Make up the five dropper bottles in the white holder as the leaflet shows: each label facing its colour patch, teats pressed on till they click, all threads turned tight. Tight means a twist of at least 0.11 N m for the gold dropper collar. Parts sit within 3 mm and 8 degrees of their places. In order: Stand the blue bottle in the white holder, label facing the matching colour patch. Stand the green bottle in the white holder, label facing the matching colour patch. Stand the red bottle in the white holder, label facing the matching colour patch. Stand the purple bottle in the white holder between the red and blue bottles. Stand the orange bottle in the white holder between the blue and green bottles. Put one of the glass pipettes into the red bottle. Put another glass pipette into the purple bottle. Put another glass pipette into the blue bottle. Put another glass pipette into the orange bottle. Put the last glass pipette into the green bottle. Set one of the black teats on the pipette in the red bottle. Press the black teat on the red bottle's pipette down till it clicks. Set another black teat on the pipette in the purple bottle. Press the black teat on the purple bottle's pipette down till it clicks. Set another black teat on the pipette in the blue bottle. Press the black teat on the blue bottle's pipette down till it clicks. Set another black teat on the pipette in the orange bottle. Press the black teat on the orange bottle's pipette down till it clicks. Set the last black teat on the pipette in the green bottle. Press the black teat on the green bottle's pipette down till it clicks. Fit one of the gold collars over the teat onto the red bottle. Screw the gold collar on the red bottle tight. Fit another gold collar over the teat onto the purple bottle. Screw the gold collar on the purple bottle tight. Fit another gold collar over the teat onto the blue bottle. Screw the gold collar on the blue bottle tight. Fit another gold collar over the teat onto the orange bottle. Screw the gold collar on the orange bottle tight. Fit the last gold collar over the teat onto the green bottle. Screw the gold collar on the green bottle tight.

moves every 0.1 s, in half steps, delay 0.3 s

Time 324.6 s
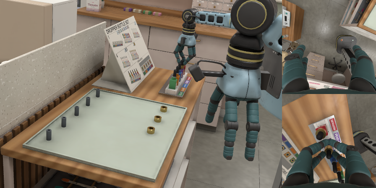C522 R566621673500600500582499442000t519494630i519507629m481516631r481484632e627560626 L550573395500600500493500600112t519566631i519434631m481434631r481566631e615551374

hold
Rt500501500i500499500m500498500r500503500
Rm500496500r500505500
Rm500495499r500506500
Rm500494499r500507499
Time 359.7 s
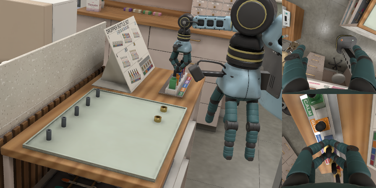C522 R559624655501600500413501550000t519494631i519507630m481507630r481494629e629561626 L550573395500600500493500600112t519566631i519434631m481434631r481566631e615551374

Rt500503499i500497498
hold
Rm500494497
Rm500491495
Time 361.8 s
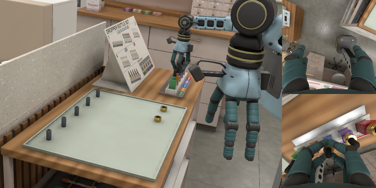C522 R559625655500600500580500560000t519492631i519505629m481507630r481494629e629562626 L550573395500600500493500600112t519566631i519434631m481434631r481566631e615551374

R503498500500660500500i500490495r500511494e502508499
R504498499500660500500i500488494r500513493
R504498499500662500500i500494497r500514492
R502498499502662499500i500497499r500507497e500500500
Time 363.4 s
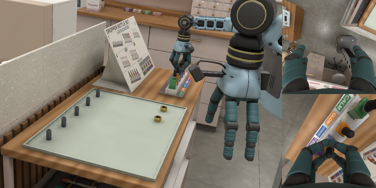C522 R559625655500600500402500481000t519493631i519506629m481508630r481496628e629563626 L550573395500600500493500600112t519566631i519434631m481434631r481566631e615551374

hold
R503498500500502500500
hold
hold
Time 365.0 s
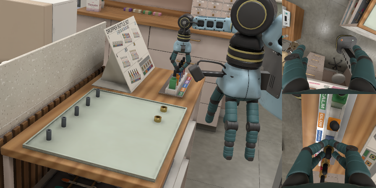C522 R559625655501600500400501508000t519493630i519506629m481515631r481483631e629564626 L550573395500600500493500600112t519566631i519434631m481434631r481566631e615551374

R505476496500376500500e504498499
R506474495500364500500e504502499
R512480495500358500500
R519488494500358500500
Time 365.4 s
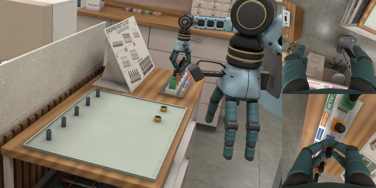C522 R559623655500600500404500471000t519493630i519506629m481515631r481484631e630563625 L550573395500600500493500600112t519566631i519434631m481434631r481566631e615551374

R526494499500356500500e519498494
R528498505500356500500e519498494
R519498513500356500500e510500496
R509500516500356500500e500498500
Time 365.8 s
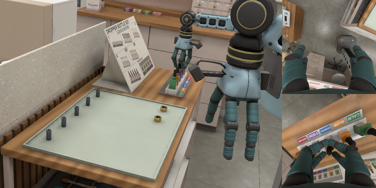C522 R562621654500600500453500412000t519493630i519506629m481515631r481485631e632563625 L550573395500600500493500600112t519566631i519434631m481434631r481566631e615551374

R499500520500358500500e490498504
R493500519500358500500e486498505
R489498518500356500500e481500506
R486498515500364500500e481496506
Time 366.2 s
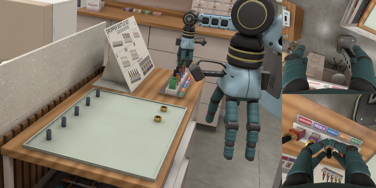C522 R564621656500600500521500402000t519493630i519506629m481515631r481485631e634563624 L550573395500600500493500600112t519566631i519434631m481434631r481566631e615551374

R489498509501400502500e486498505
hold
hold
hold
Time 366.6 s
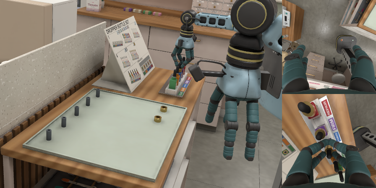C522 R562621659500600499587500450000t519493630i519506629m481515631r481485631e630562625 L550573395500600500493500600112t519566631i519434631m481434631r481566631e615551374

R503500500502498499500
hold
hold
R502498499500500500500t500501500i500500501m500497500r500503500
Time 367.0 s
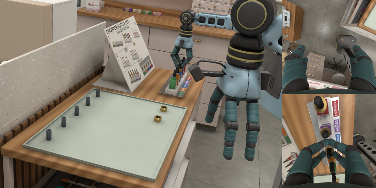C522 R561621659500600500591500459000t519493630i519506629m481515631r481485631e630562626 L550573395500600500493500600112t519566631i519434631m481434631r481566631e615551374

hold
hold
Rt500501500m500497500r500503500
Rm500496499r500504499
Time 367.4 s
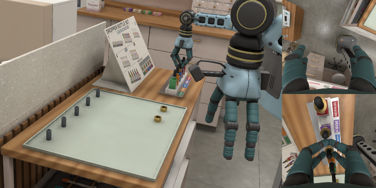C522 R561621659500600500591500459000t519493631i519507630m481515631r481486631e630562626 L550573395500600500493500600112t519566631i519434631m481434631r481566631e615551374

Rm500494499r500506498
Rm500493498
Rm500492498r500507497
Rm500492497r500508497
hold
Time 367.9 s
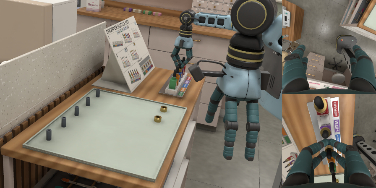C522 R561621659500600500591500459000t519493631i519507631m481513632r481487632e630562626 L550573395500600500493500600112t519566631i519434631m481434631r481566631e615551374

hold
R503506500
R504514499500508500500
R509520495500542500500
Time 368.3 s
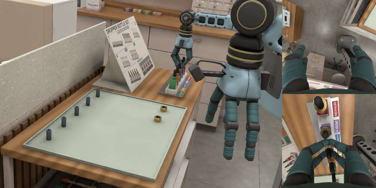C522 R561621659500600500591500459000t519493631i519507631m481513632r481487631e630562626 L550573395500600500493500600112t519566631i519434631m481434631r481566631e615551374

R515522492500584500500m500500499r500501500e514502495
R516522488500616500500r500502500e514506495
R517522485500632500500m500501500e514510495
R512522484499636498500m500500501r500503500e514504495
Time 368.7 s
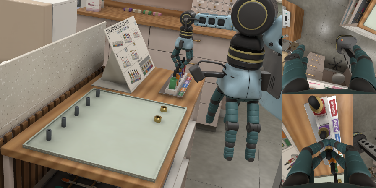C522 R562622658500600500582500443000t519493631i519507631m481512631r481487631e631562625 L550573395500600500493500600112t519566631i519434631m481434631r481566631e615551374

R510522481497638497500m500498501r500504501e510506496
R507520481497638497500m500497501e504502499
R503520479496640495500m500496501r500507501e500502500
R498522480496640495500m500495501r500508501e500502500
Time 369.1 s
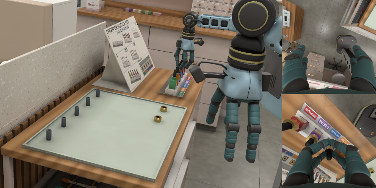C522 R564622656498600501523501403000t519493631i519507631m481514631r481487630e634563624 L550573395500600500493500600112t519566631i519434631m481434631r481566631e615551374

R494522481496640495500m500494501e490502504
R490522482496638495500m500493499r500508500e490502504
R487524485495638497500m500492497e486504505
R485524489495640497500e481506506
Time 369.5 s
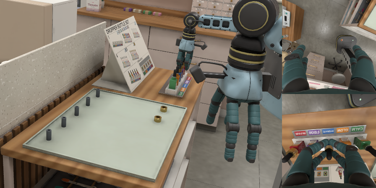C522 R563622652498600502448500414000t519493631i519507631m481514633r481488632e635563624 L550573394500600500493500600112t519566631i519434631m481434631r481566631e615551374

R483522493493634498500
R488512495493598498500
R492502497493556498500
R496500498
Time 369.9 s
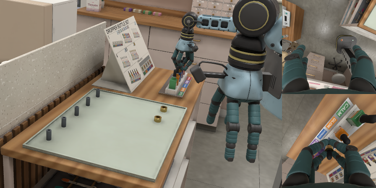C522 R561622651499600503404500474000t519493631i519507631m481514632r481489632e633564625 L550573395500600500493500600112t519566631i519434631m481434631r481566631e615551374

R499500498m500497498r500498498
Rm500496496r500493498
Rr500492498
Rm500494496r500493498
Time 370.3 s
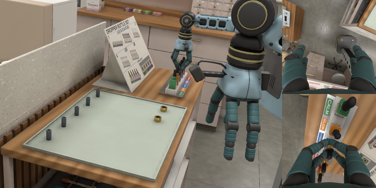C522 R560621650500600501400500497000t519493631i519507631m481514633r481489633e632563625 L550573395500600500493500600112t519566631i519434631m481434631r481566631e615551374

Rr500499498
Rt500496500i500504501m500501501r500498500
Rt500483500i500510500m500514503r500494501
Rt500484500m500516503r500492501
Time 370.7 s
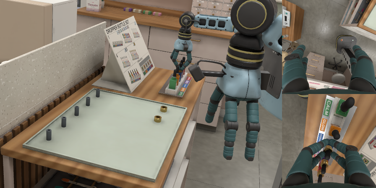C522 R559622650500600500400500498000t519493631i519507631m481510628r481481630e631563625 L550573395500600500493500600112t519566631i519434631m481434631r481566631e615551374

Ri500510500m500514502r500495501
Ri500510500m500507500r500498500
Ri500508500m500502500
Rm500499500r500501500
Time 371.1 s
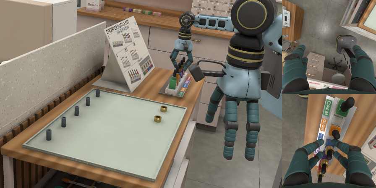C522 R559622650500600500400500498020t519478631i519515631m481521631r481476631e631563625 L550573395500600500493500600112t519566631i519434631m481434631r481566631e615551374

Rm500499500
hold
hold
R501460492
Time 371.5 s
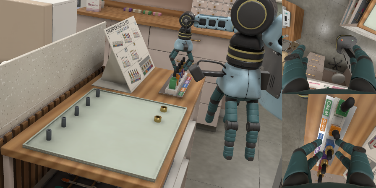C522 R559622650500600500400500498031t519476631i519524631m481524631r481476631e631563625 L550573395500600500493500600112t519566631i519434631m481434631r481566631e615551374

R498428480500492500500
R491428460500456500500e500498500
R487452440500414500500e496502501
R481478424500384500500e491502502
R477492413500370500500e491502502
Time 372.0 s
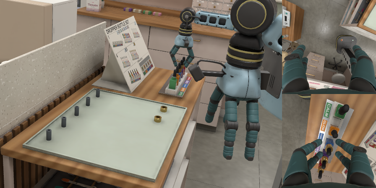C522 R559614648500600500400500491031t519476631i519524631m481524631r481476631e632563625 L550573395500600500493500600112t519566631i519434631m481434631r481566631e615551374

R476498406499366498500e486498505
R475500402499366498500e481498506
R477500401499366498500e477496507
R475500399499366498500e473498508
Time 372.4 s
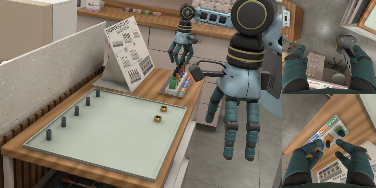C522 R555611635500600501428500431031t519476631i519524631m481524631r481476631e631563625 L550573395500600500493500600112t519566631i519434631m481434631r481566631e615551374

R477500401497364500500
R475500402497364500500
R475502399497364500500
R474504398498366501500
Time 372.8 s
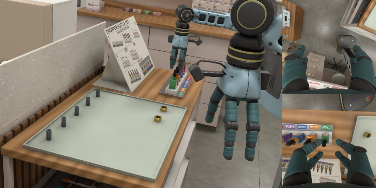C522 R551611619500600501495501400031t519476631i519524631m481524631r481476631e626562626 L550573395500600500493500600112t519566631i519434631m481434631r481566631e615551374

R474510395498366501500
R474514395498366501500
R475520399500364500500
R478522405497364500500
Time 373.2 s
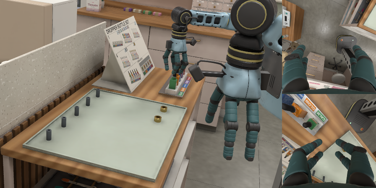C522 R546612602500600501565500424031t519476631i519524631m481524631r481476631e618560628 L550573395500600500493500600112t519566631i519434631m481434631r481566631e615551374

R478528408497364500500
R478532408497366500500
R476536406498366501500
R477538404498366501500
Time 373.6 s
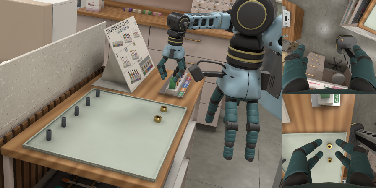C522 R542616586501600500599499489032t519476631i519524631m481524631r481476631e605559628 L550573395500600500493500600112t519566631i519434631m481434631r481566631e615551374

R475540402498366501500e404500472 Le498500501
R475540402498364501500
R475538408498364501500
R479540415498370501500
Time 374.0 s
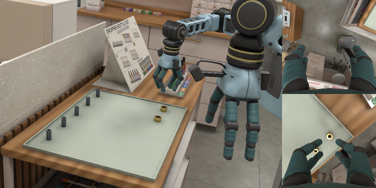C522 R537622571501600500580499560032t519476631i519524631m481524631r481476631e590560625 L550573395500600500493500600112t519566631i519434631m481434631r481566631e615551374

R482552428498396501500
R487562445498426501500
R491550465498458501500
R497530484498480501500
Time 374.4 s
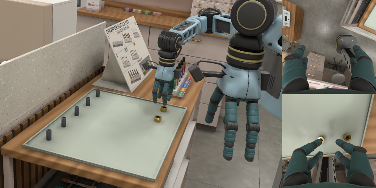C522 R533629556501600501520499598032t519476631i519524631m481524631r481476631e576561619 L550573395500600500493500600112t519566631i519434631m481434631r481566631e615552374

hold
hold
hold
hold
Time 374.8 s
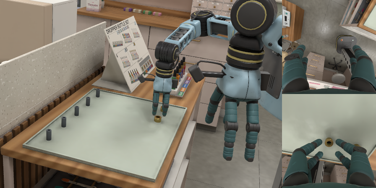C522 R532635552501600500502500600032t519476631i519524631m481524631r481476631e571563616 L550573395500600500493500600112t519566631i519434631m481434631r481566631e615552374

hold
hold
R500500503
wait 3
R501528502
R503552500
R503552500
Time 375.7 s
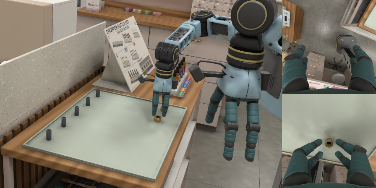C522 R532635552500600500502500600032t519476631i519524631m481524631r481476631e571563616 L550573395500600500493500600112t519566631i519434631m481434631r481566631e615552374

hold
hold
hold
hold
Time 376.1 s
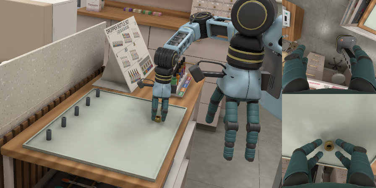C522 R532642552500600500502500600032t519476631i519524631m481524631r481476631e570566615 L550573395500600500493500600112t519566631i519434631m481434631r481566631e615552374

hold
Rt500517499i500490501m500490501r500509501
Rt500520498i500487499m500487499r500513499
Ri500487498m500486498r500513498
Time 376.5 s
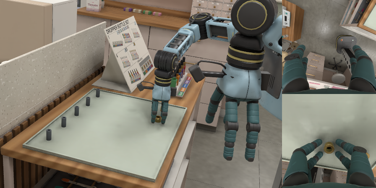C522 R532643552500600500502500600032t519476631i519524631m481524631r481476631e570566615 L550573395500600500493500600112t519566631i519434631m481434631r481566631e615552374

Ri500486496m500485496r500515496
Ri500489497r500511497
Rm500488496
Rt499503499m500486495r500509497
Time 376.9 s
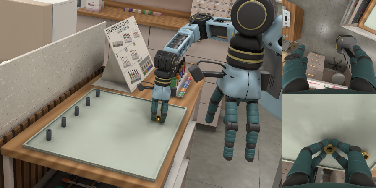C522 R532643552500600500502500600000t519495630i519511630m481511630r481489630e570566615 L550573395500600500493500600112t519566631i519434631m481434631r481566631e615552374

Rt499504498m500486494r500511496
Rt499506497m500490495r500507497
Rt499507497m500496498r500505498
Rt499508496m500497498
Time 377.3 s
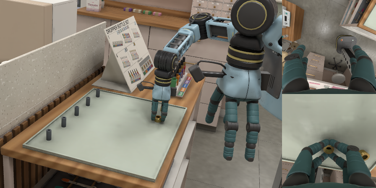C522 R532643552500600500502500600000t519495630i519508630m481505629r481493630e570566615 L550573395500600500493500600112t519566631i519434631m481434631r481566631e615552374

Rm500498498
Rm500495497
Rt500504498m500492495r500504498
R501484502t500501500m500489494
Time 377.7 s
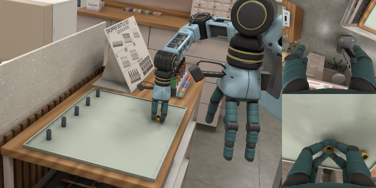C522 R532643552500600500502500600000t518496629i519508630m481506629r481493630e570566615 L550573395500600500493500600112t519566631i519434631m481434631r481566631e615552374

R501456502m500487492e503482503
R501446502t500501500m500487493e504478505
R501458502t500501499m500495498e503482503
Rm500498500
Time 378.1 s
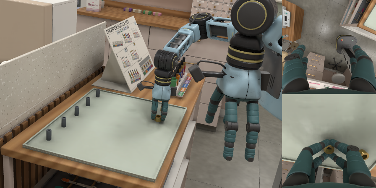C522 R532640552500600500502500600000t519495630i519508630m481504628r481492630e570565615 L550573395500600500493500600112t519566631i519434631m481434631r481566631e615552374

Rm500499500
Rm500499500
hold
Rt499503499
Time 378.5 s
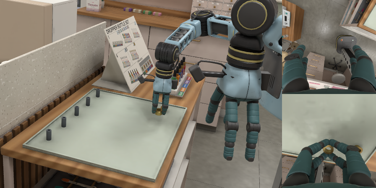C522 R532635552500600500502500600000t519494630i519507630m481504628r481491630e571563616 L550573395500600500493500600112t519566631i519434631m481434631r481566631e615552374

Rt499502499
R506492513500498500500
R513474542500490500500t500503499
R519456574500484500500t500505498m500496498
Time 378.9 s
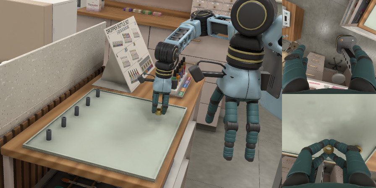C522 R532635552500600500502500600000t519494630i519507630m481505629r481492630e571563616 L550573395500600500493500600112t519566631i519434631m481434631r481566631e615552374

R526440600500476500500t500507498m500494497
R532432615500474500500t500505498m500496498
R535428621500472500500t500502499m500498499
R535428621500472500500t500501499
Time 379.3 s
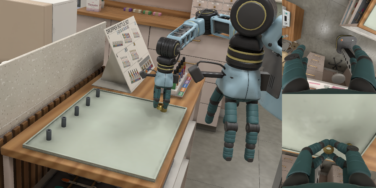C522 R534630561500600500494500600000t519495630i519508630m481505629r481492630e580561621 L550573395500600500493500600112t519566631i519434631m481434631r481566631e615552374

R534430624502470499500
R536434626502470499500
R537442630502470499500e605510504
R538454634502468499500e595516499
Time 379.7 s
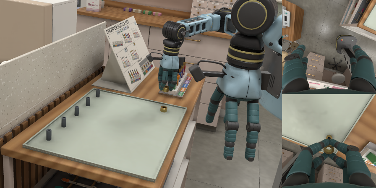C522 R539618581499600499479501598000t519495630i519508630m481505629r481492630e600560628 L550573395500600500493500600112t519566631i519434631m481434631r481566631e615552374

R538468637502468499500e583518494
R538480640502468499500
R539488641502466499500
R540492643502466499500
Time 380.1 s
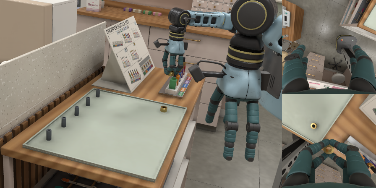C522 R545610602499600499462500593000t519494630i519507630m481505629r481492630e617561628 L550573395500600500493500600112t519566631i519434631m481434631r481566631e615552374

R540494643502466499500e545508490
R539502636503468500500
R534520614503474500500
R527530585503480500500
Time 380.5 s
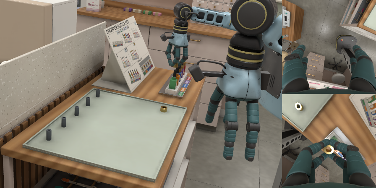C522 R551608624500600499446501584000t519494630i519507630m481505629r481492630e627563626 L550573395500600500493500600112t519566631i519434631m481434631r481566631e615551374

R516526552
R510514526
hold
hold
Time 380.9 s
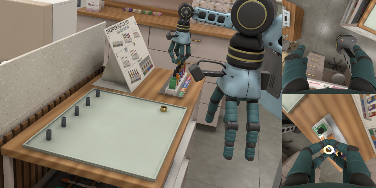C522 R555612640500600499436501577000t519494630i519507630m481505629r481492630e630563625 L550573395500600500493500600112t519566631i519434631m481434631r481566631e615551374

hold
hold
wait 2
R503498497
hold
